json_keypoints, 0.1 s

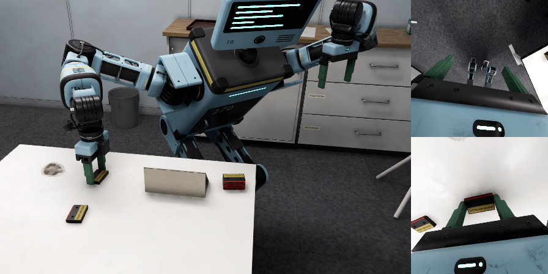R 281 -609 14, 1 -1 -100, -69 72 -1, 62. L 503 109 243, 0 0 -100, 0 -100 0, 110. Camera 1267 -873 652, -74 49 -46, 54 84 2
{"right": {"points": [280.0, -608.1, 134.0, 308.9, -638.5, 14.4, 252.5, -579.5, 13.6]}, "left": {"points": [503.2, 109.5, 363.2, 503.2, 44.5, 243.2, 503.1, 174.5, 243.3]}}

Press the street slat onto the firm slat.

{"right": {"points": [280.0, -608.1, 133.0, 303.6, -632.9, 13.3, 257.9, -585.1, 12.7]}, "left": {"points": [503.1, 109.4, 363.3, 503.2, 44.4, 243.2, 503.1, 174.4, 243.3]}}
